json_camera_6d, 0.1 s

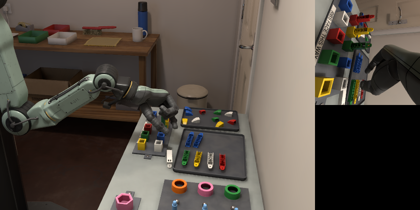R 40 72 1108, 54 83 -11, 68 -36 64, 13, tips 19 34 149, 21 78 151, 8 53 89, -13 49 80. Base. Camera 617, 1 -91 -42
{"arm": {"position": [0.040, 0.072, 1.108], "rotation": [-0.494, 0.428, 0.757, 0.678, -0.356, 0.644], "gripper": 0.013, "thumb": [0.019, 0.034, 0.149], "index": [0.021, 0.078, 0.151], "middle": [0.008, 0.053, 0.089], "ring": [-0.013, 0.049, 0.080]}, "base": [0.000, 0.000, 0.000]}

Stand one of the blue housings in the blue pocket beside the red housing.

{"arm": {"position": [0.061, 0.072, 1.118], "rotation": [-0.407, 0.337, 0.849, 0.815, -0.286, 0.504], "gripper": 0.012, "thumb": [0.020, 0.034, 0.149], "index": [0.021, 0.079, 0.151], "middle": [0.008, 0.052, 0.089], "ring": [-0.013, 0.049, 0.080]}, "base": [0.000, 0.000, 0.000]}
